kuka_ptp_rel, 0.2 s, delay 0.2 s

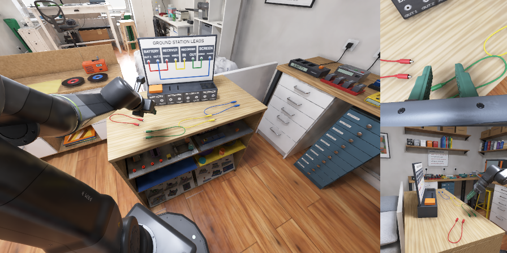R joints 48 12 109 -31 28 48, 288 -418 131, 18 -57 -80, -95 -30 0, 34. Torso joints 356. Base. Head -60 45. Camera -129 -71 540, 35 -61 -71, -87 -50 0

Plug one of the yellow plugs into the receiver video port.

PTP_REL {A1 4.21, A2 4.15, A3 -4.34, A4 -0.13, A5 3.29, A6 3.83}
